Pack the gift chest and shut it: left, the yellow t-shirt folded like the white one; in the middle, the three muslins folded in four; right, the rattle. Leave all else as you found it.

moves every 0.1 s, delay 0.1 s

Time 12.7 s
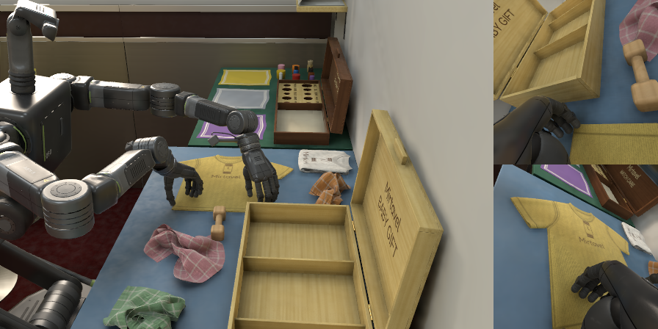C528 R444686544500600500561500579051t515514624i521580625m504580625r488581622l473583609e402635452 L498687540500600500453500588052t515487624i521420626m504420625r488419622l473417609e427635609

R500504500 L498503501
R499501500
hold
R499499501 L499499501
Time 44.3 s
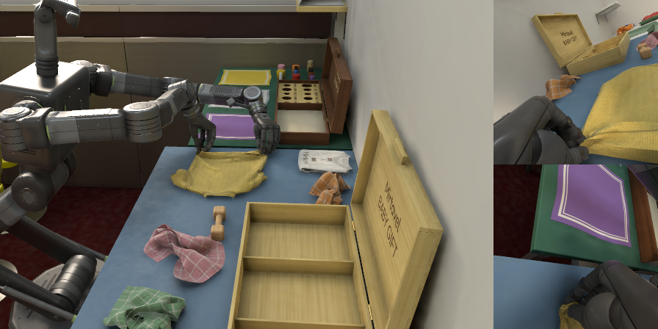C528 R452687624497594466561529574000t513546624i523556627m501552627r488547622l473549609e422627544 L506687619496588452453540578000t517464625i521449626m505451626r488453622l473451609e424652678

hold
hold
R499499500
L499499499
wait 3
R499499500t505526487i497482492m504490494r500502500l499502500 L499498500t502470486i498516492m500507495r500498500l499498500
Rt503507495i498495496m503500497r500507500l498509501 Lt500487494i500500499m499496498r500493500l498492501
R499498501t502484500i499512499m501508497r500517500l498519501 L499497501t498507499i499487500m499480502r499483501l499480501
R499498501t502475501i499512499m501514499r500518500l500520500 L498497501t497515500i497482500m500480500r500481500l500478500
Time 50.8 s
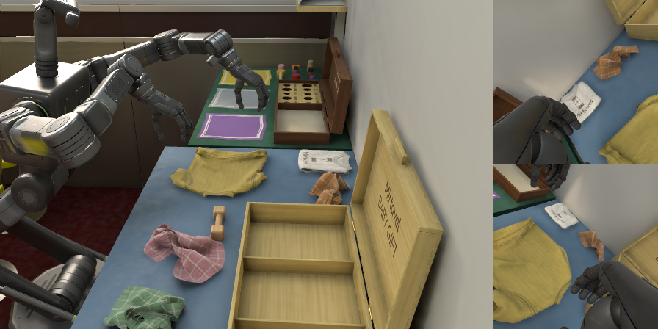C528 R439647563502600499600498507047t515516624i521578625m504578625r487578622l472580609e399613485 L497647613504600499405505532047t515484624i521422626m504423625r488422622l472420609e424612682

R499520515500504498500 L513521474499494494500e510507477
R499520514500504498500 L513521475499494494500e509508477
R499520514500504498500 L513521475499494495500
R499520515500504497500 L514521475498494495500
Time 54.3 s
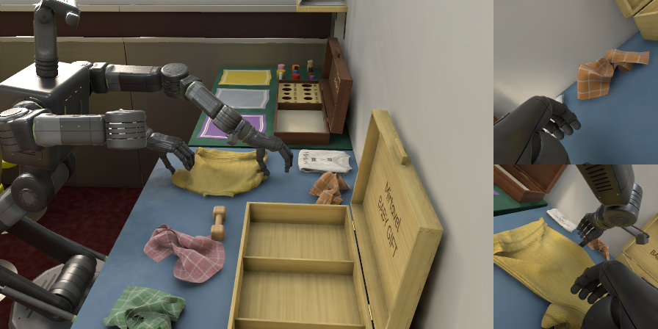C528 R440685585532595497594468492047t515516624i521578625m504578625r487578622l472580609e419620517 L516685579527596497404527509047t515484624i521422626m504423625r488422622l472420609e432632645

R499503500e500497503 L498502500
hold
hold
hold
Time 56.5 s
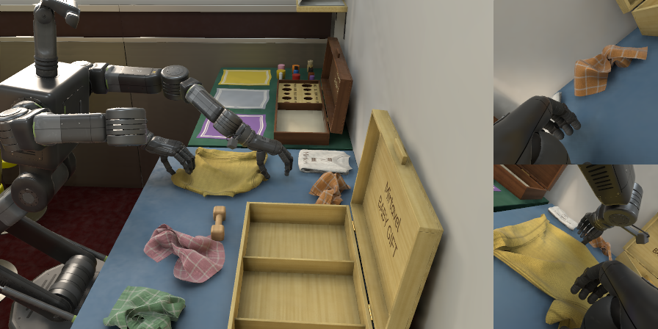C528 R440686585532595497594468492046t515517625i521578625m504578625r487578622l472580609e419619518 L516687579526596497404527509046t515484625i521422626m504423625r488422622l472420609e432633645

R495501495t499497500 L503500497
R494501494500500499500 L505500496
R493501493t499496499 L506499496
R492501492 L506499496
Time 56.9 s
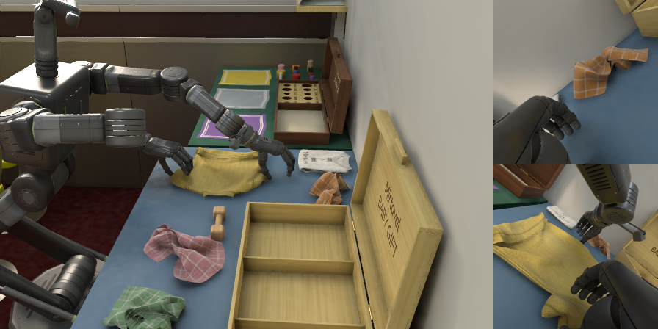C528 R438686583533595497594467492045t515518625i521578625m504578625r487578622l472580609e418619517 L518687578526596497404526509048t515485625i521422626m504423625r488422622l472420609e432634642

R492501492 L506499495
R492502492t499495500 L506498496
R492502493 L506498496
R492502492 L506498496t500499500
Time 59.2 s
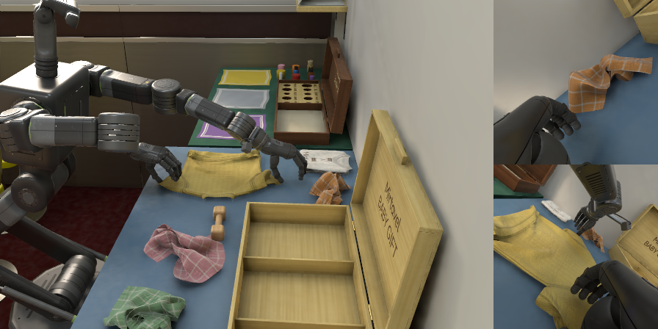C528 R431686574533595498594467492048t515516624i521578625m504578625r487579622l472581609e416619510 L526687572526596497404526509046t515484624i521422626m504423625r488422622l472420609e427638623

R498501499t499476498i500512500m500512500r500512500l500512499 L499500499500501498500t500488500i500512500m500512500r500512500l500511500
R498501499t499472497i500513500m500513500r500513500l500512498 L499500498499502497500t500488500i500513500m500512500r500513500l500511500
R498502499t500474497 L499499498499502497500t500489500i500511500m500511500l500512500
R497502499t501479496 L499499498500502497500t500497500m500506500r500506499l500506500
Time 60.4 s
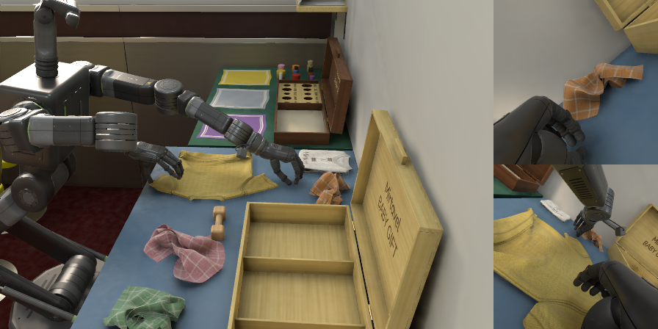C528 R430685573532595497594468492086t516492622i521593626m504593625r487594622l473593608e415618508 L528688569536593493408537516008t515464624i521442625m504441625r488440622l472438610e428639627

Rt499505501
Rt499504501 Lt501502501
Rt499503501 Lt501503501
hold
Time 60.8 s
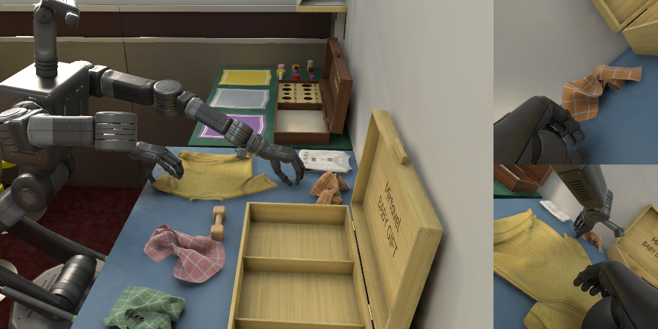C528 R430685573533594497594467492079t515499624i521593626m504593625r487594622l473593608e415618508 L528688568537593493409537517008t515464624i521441625m504441625r488440622l472438610e428640626

Lt501504501
Rt500503500i500499500m500499500l500498501 Lt501502500r500501500l500502500
R500497500t500508500i500494500m500493500r500495500l500493502 L498498501t501499500r500503500l500503500
R500492500t500513500i500489500m500488500r500489500l500488501 L497493501t501491497i500504499m500502499
R501484501t500513500i500489500m500488500r500489500l500488500 L496485503500500499500t502481493i499509497m500505498
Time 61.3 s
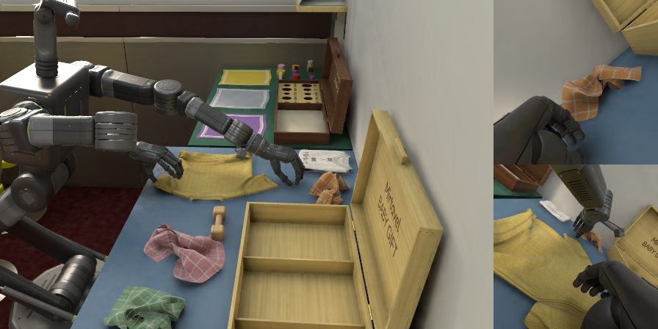C528 R430684573532595497594467492064t515508624i521586626m504586625r487588622l473585610e415617507 L528688568537593493409537517005t516462623i521442625m504441625r488442622l472440610e428639627

R501476501t500512500i500489500m500488500r500489500l500490499 L494477504t503473487i499514494m500507497e505492516
R501478501t500510500i500488500m500488500r500488500l500489500 L492477506t499509503i500496501m500498501
R502484501t500509500i500488500m500488500r500488500l500487500 L491482506t500510504i500497501m500496502
R503492502t500509500i500487500m500488500r500487499l500488500 L491489507500501501500t500507503i500499501m500497502
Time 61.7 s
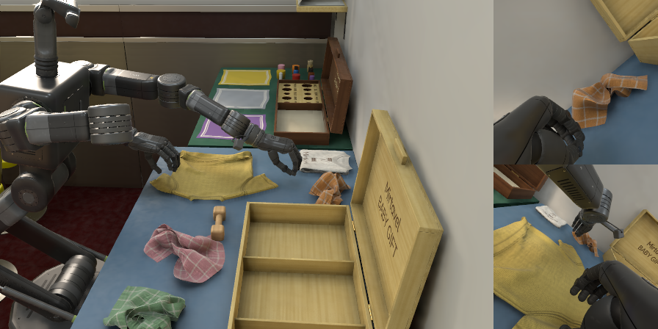C528 R431676573533594497594467492035t515521624i521571626m504571625r487573622l472570609e412611505 L525679570538592493409538517002t515459623i521442625m504442624r488443622l472441610e430635635

R503496502500499501500t500509500i500487500m500488500r500487499l500490500 L490494507t500504502i500501501m500501501
R502499504500497501500t500510500i500494500m500493500r500489500l500495500 L490496509501502501500t501495498i500502499m500502499
R502499505499496501500t500510500i500494500m500495500r500495500l500497500 L489496509501503501500t500502501i500501500m500501500
R502499506499496501500t500503499i500495499m500498499r500497500 L488496510501504502500
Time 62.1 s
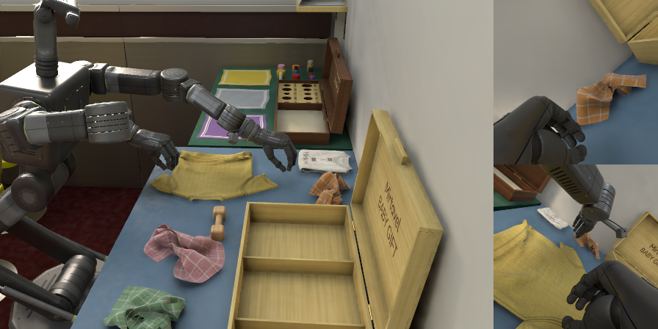C528 R433675574531595498595469495012t515533624i521560626m504559625r487559622l472560609e412610505 L521678573536593493409537520001t515459623i521444625m504443625r488443622l472441610e432633643

R503499507499495502500t500499500i500498500m500499500r500499500 L487496511501505502500
R503499509499494502500t500501500i500498500r500499500 L487497512501506502500
R503498510499493502500t501513496i499493498m500497499r500499500 L487497512502506503500
R503499512499492503500t500502500i500500499m500498500 L487497512502507504500
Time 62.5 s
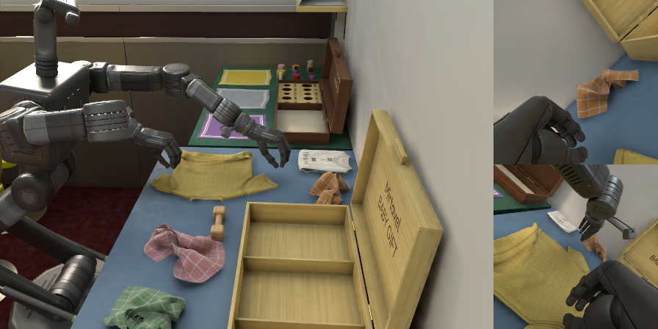C528 R434675577529596499596471504004t515537623i521555625m504558625r487558622l472560609e411609504 L516677578532594492410533528005t515463625i521443625m504443625r488443622l472441610e432632653

R503499512499491503500t500504499i500498499m500498499 L487497513502508504500
R503499514499490504500t499494502i500503501m500501501 L486497515502509504500
R503499515499489504500t500500501i500501500m500499500 L485497515503510504500e498492522
R503499516499488504500t500498501i500503501m500501501 L485497516503511504500e497491522
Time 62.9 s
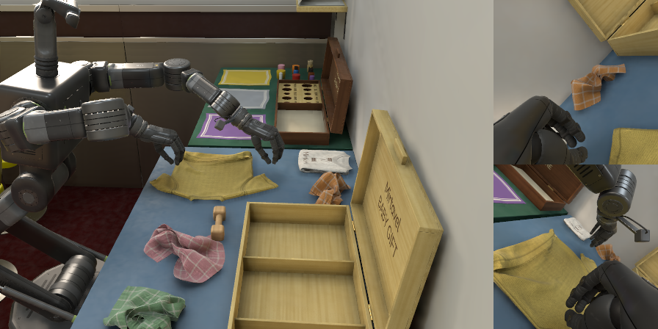C528 R436675583523597501596477518004t515537624i521555625m504557625r487557622l472560609e411608504 L510676583526596492413527540005t515463625i521443625m504443625r488443622l472441610e431629662

R503499517499487504500 L485498516503511505500
R504498519499487505500 L484498517503512505500
R504498520498486505500 L483499517504513505500
R503499520498485505500i500499500 L483498518504513506500
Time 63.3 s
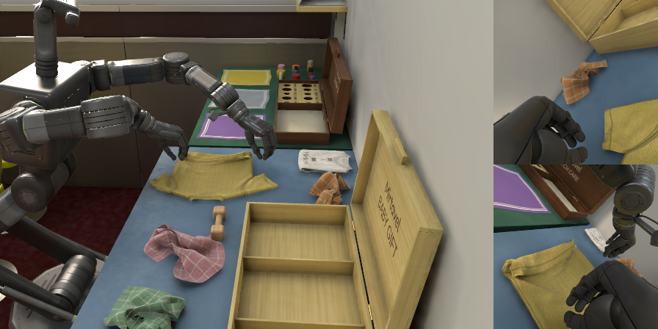C528 R437675590517599502593483534005t515537624i521557626m504557626r487557622l472560609e411607505 L504676589519598492418520554005t515463625i521443625m504443625r488443622l472441610e430627669

R503499521498484506500 L482498519504514506500
R503499523498484506500 L482498520504515506500
R503499524498483506500 L481499520504515507500
R503499523498483506500 L482498519504515507500
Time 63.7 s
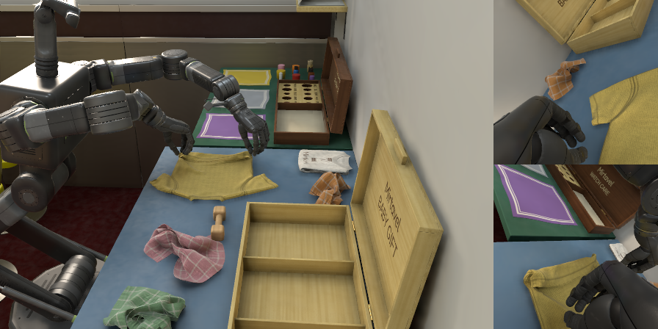C528 R438675600507600501581494558005t515537624i521556626m504557626r487557622l472560609e413605509 L496675598508600495432509572005t515463625i521443625m504443625r488443622l472441610e427627680

R503499520499485505500 L484499516504514506500
R501498515499489504500 L488499512503511504500
R500499511500492503500e502496508 L491499508502507503500
R500498506500495501500e501497506 L494498505501504502500e500498501
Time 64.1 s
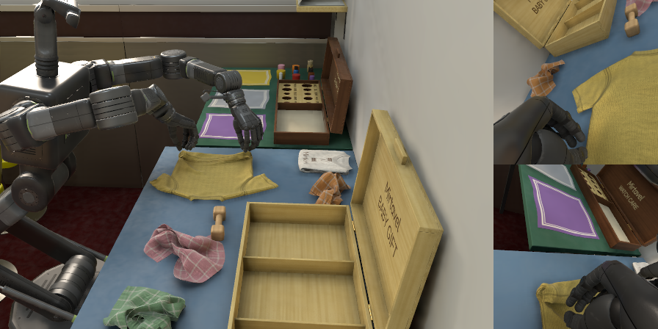C528 R439675607501600500571500570005t515537624i521556626m504557626r487557622l472560609e414605513 L491675604502600499443502582005t515463625i521443625m504443625r488443622l472441610e426628683

R500499502
hold
hold
hold
hold
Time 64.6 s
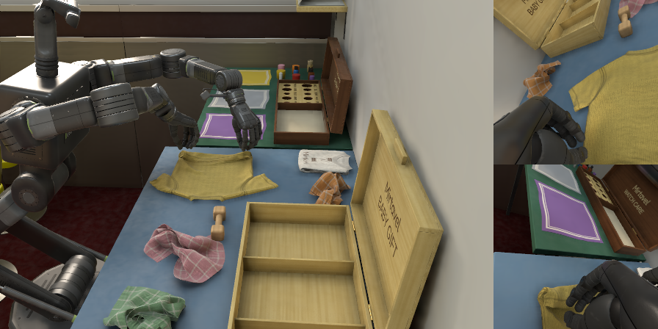C528 R439675608500600500569500573005t515537624i521556626m504557626r487557622l472560609e414604515 L490675605500600499445501584005t515463625i521443625m504443625r488443622l472441610e425627684

R498499499
R498500498
L499499499
hold
R499499499
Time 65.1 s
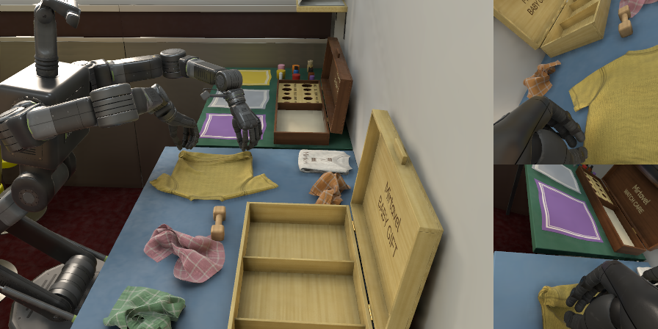C528 R439675608500600500569500572005t515537624i521556626m504557626r487557622l472560609e414604514 L490675605500600499445501584005t515463625i521443625m504443625r488443622l472441610e425627684

hold
R499499499
R499501497 L498501499
R499504495 L496504498501500500500
R499507493 L495508497
R498510492 L494510496
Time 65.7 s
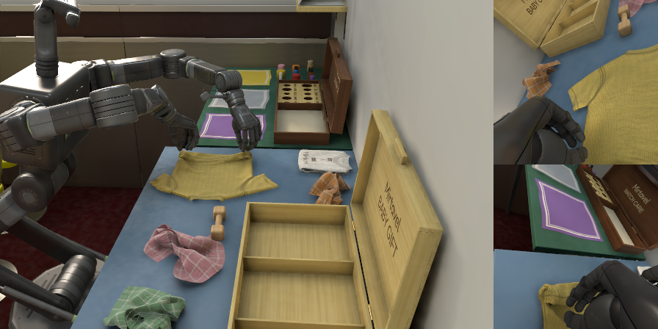C528 R439677607500600500569500572005t515537624i521556626m504557626r487557622l472560609e414605513 L489677604500600500445500584005t515463625i521443625m504443625r488443622l472441610e425628683

R499513493 L494513497
R499515495 L495515498
R499517498 L497516501501500500500
R499516502 L498516503
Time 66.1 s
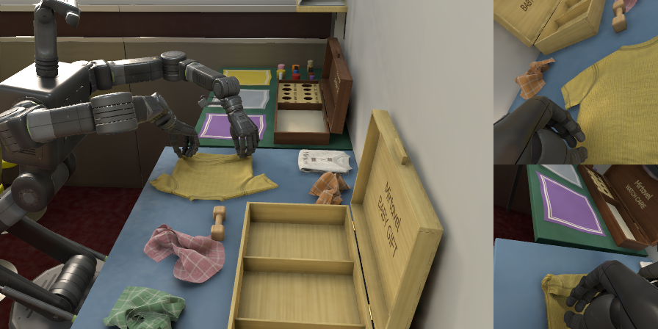C528 R439682604500600500569500572005t515537624i521556626m504557626r487557622l472560609e414608512 L487682603500600500445500584005t515463625i521443625m504443625r488443622l472441610e425630684

R500511507 L500511507
R500505511 L500505510
R500501515500500500500 L500500513
R500500518 L500499515
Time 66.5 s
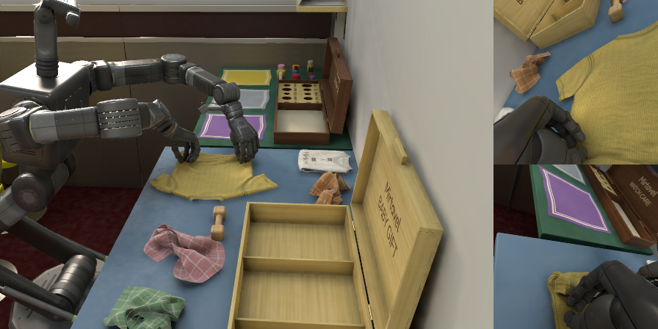C528 R439687608500600500569500572005t515537624i521556626m504557626r487557622l472560609e417612516 L487687607500600501445499584005t515463625i521443625m504443625r488443622l472441610e424633686

R500499520 L501499517e495499510
R500499520 L502499517e495498509
R501498519 L502498517
R500498518 L501498517
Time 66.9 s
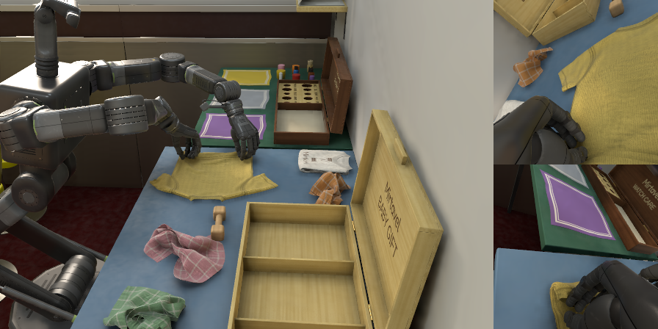C528 R440687616500600500569500573005t515537624i521556626m504557626r487557622l472560609e419613524 L488687614500600501445500584005t515463625i521443625m504443625r488443622l472441610e422633690

R500499518 L501499517
R500499518 L502498517
R500499518 L502498516
R500499517 L501498516
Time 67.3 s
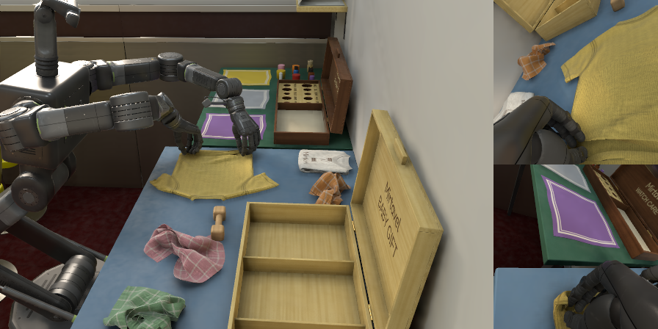C528 R440687623500600500569500573005t515537624i521556626m504557626r487557622l472560609e420614530 L489687621500600501445499584005t515463625i521443625m504443625r488443622l472441610e420633693

R500498516 L501498515
R500496515 L501497515
R501491514 L500492514
R501487513 L500487513
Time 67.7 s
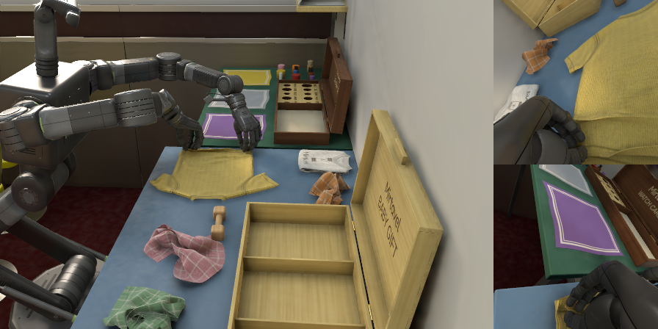C528 R441687630500600500569500572005t515537624i521556626m504557626r487557622l472560609e421614537 L490687628500600501445499584005t515463625i521443625m504443625r488443622l472441610e418634697

R500483511e500499509 L500482511
R499482508e501504504 L500482508
R499483503500501500500 L499482504500499500500
R498484499500502500500 L499483500500498500500e498490502
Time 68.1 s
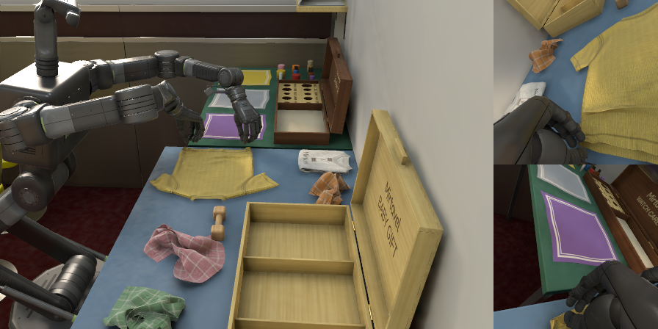C528 R441680636500600500569500572005t515537624i521556626m504557626r487557622l472560609e421614540 L490680633500600501445499584005t515463625i521443625m504443625r488443622l472441610e416631699

R497483496500504500500 L498483499500496500500
R496483493500505500500 L497483498500494500500
R495483491500507500500 L496483497500493500500
R495484490500508500500 L496484496500492500500
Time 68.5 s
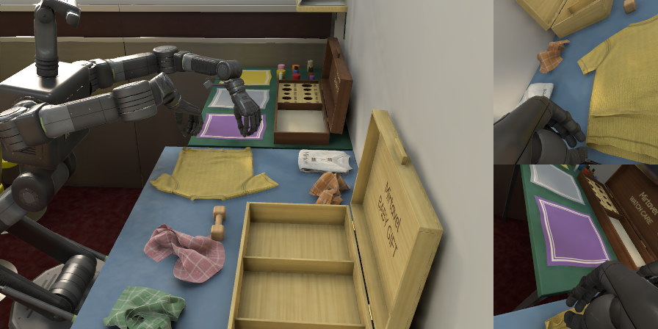C528 R440673634500600500573501568005t515537624i521556626m504557626r487557622l472560609e420609539 L490674633500600500440500580005t515463625i521443625m504443625r488443622l472441610e416627700

R495485489500508500500 L496485495500492499500
R495488488500507500500 L496488495500493499500
R496491490500506500500 L496491496501495500500
R497494493500504500500 L497494497501496500500
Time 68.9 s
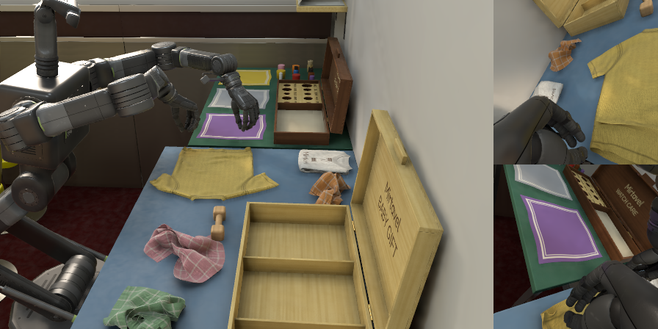C528 R438668630500600500580500560005t515537624i521556626m504557626r487557622l472560609e419605536 L489668631501600500431500573005t515463625i521443625m504443625r488443622l472441610e415624701

L498496498500498500500
hold
hold
hold
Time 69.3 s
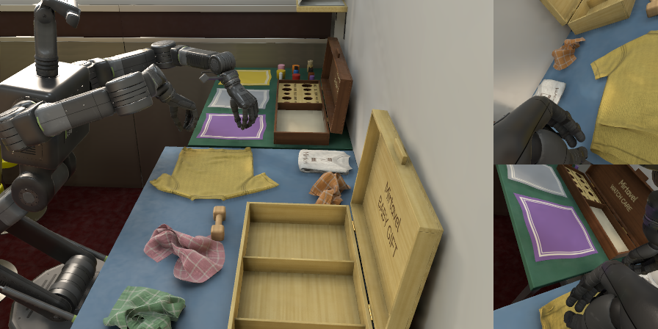C528 R438667629499600500582501557005t515537624i521556626m504557626r487557622l472560609e418604536 L488667631500600500429500571005t515463625i521443625m504443625r488443622l472441610e415624701

hold
hold
L499499498
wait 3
R499498493500501500500t500496500i500504500m500503500r500504500l500504500 L499498499500499500500t500503500i500497500m500497500r500496500l500497500
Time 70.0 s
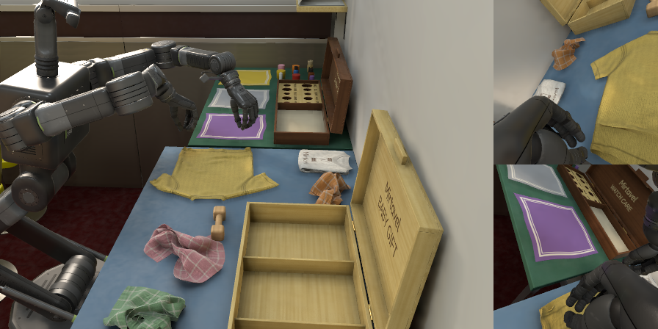C528 R438667629500600500582501558005t515537624i521556626m504557626r487557622l472560609e418604536 L488667631500600500430500571005t515463625i521443625m504443625r488443622l472441610e415624701

R500498486500503500500t500490500i500510500m500509500r500509500l500508500 L500498499500497500500t500509500i500491500m500491500r500492500l500491500
R502497476500505499500m500509500r500509500l500508500 L500498498500496500500m500492500r500492500l501493500
R504497469500506499500l500506500 L501499498500494500500l500495500
R506497461500507500500 L502499498500492500500
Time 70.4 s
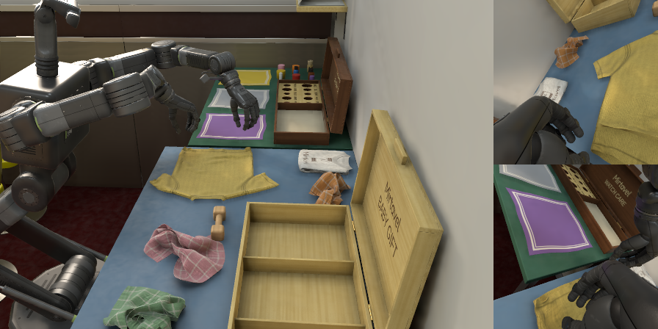C528 R439667622500600500584500553022t515528624i521565626m504566626r487566622l472568609e418604531 L489667630500600500426500568021t515471625i521435625m504435625r488435622l473433610e415623701

R508498457500509500500 L502499499500491500500r500499500
R510498456500509500500 L502499499500492500500
R512498458500509500500 L502500499500492500500e501496498
R514498461500508500500 L502500498500492500500
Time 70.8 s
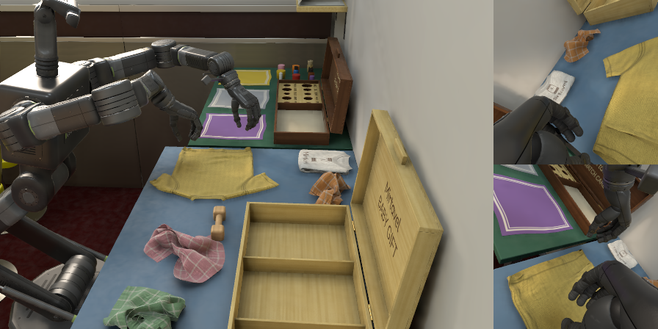C528 R444666602500600500591500541024t515527624i521566626m504567626r487567622l472569609e414604514 L490668630500600500418500557023t515472625i521434625m504434625r488434622l472432610e416622700

R515498464500508500500 L501499498500492499500
R517498467500507500500 L502499498501492499500
R518499471500507500500 L502500499500493500500
R520499476500507500500e495500491 L501500498500493500500
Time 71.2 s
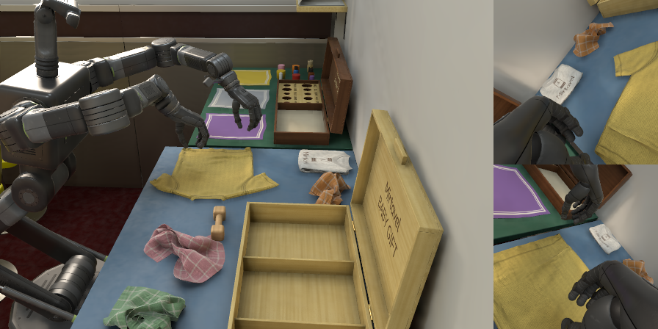C528 R451666589500600501595500531024t515527624i521566626m504567626r487567622l472569609e410605504 L491668630500600500412500547023t515472625i521434625m504434625r488434622l472432610e416621699

R521499481500506500500 L501501498500493500500
R523499485499506500500 L501501498500494500500
R524501487500506500500 L501501498500495500500
R525502488500506499500 L501502498500495500500
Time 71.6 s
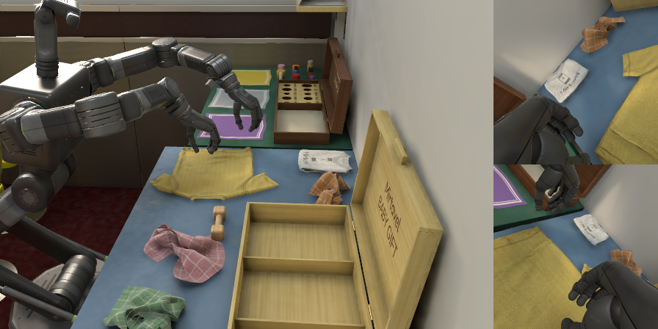C528 R461666582500600500597500523024t515527624i521566626m504567626r487567622l472569609e409606502 L492669629500600500408500539023t515472625i521434625m504434625r488434622l472432610e417621698

R528503487500505499500 L501503498500495500500
R530505488500505500500 L501504498501495500500
R532506489500505500500 L501504498500495500500
R533507490500505499500 L500505497500495500500
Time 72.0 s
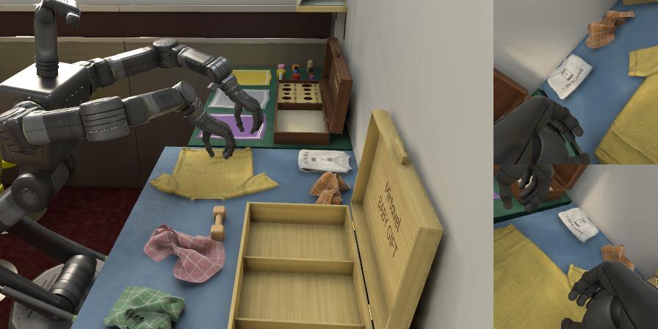C528 R473668578499600500599500516025t515527624i521566626m504567626r487567622l472569609e411608503 L493671628500600500406500533023t515472625i521434625m504434625r488434622l472432610e418621696

R535508490500505499500 L500506497500495500500e503497494
R537508490500504499500 L500506497500496500500e503500495
R539509491500504499500 L501506497500496499500e503502495
R540511492500504500500 L500509497500496500500
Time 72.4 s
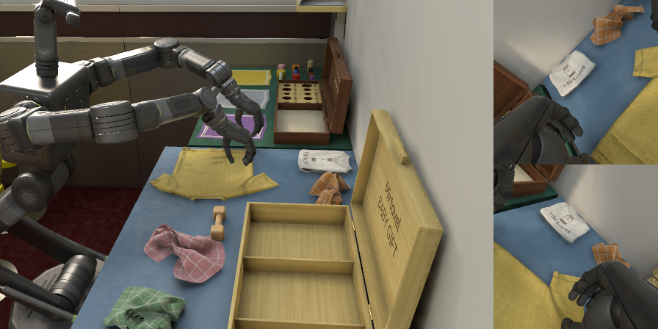C528 R490673573500600500600500509025t515527624i521566626m504567626r487567622l472569609e415614510 L494674627500600500403500526023t515472625i521434625m504434625r488434622l472432610e419621694

R541510493500504499500 L500506497500496500500
R537510494500503499500 L500507498
R532508495500502499500 L500506497501498500500
R524505497500502499500 L499504498
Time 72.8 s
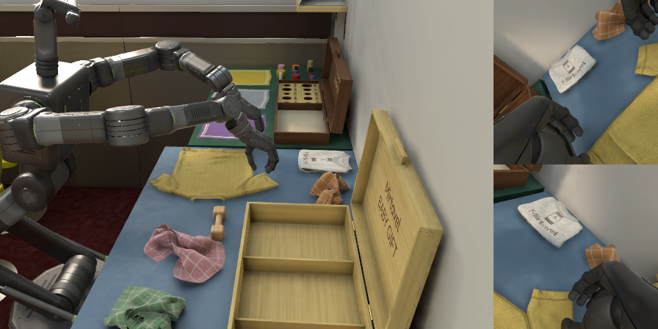C528 R507677571500600500600500504025t515527624i521566626m504567626r487567622l472569609e420620521 L494678626499600500402499522023t515472625i521434625m504434625r488434622l472432610e420622693

R515503498 L499502498500499499500
R507501499
hold
hold
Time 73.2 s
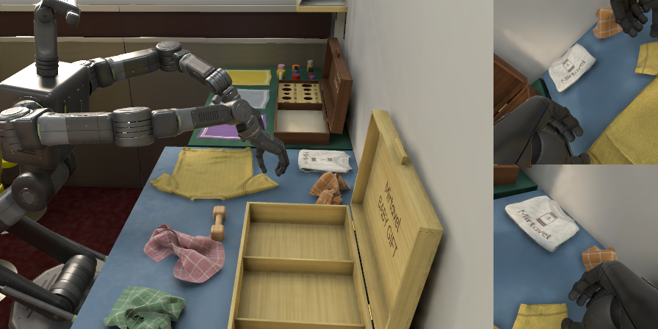C528 R511679571500600500600500503025t515527624i521566626m504567626r487567622l472569609e421622525 L494678626500600500402500521023t515472625i521434625m504434625r488434622l472432610e420623693

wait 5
L498500500
R499501500 L498502500
R500504500 L498505499
R500507500 L498507499
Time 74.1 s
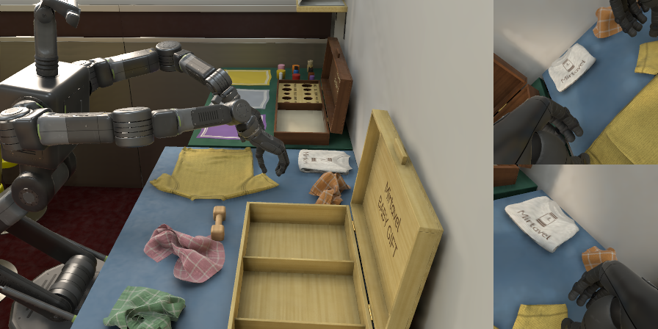C528 R511679571500600500600500503025t515527624i521566626m504567626r487567622l472569609e421622525 L494679626500600500402500521023t515472625i521434625m504434625r488434622l472432610e420623693

R500509499 L498509499
R500511499 L498510499
R501511500 L497511499
R501511500 L497511499
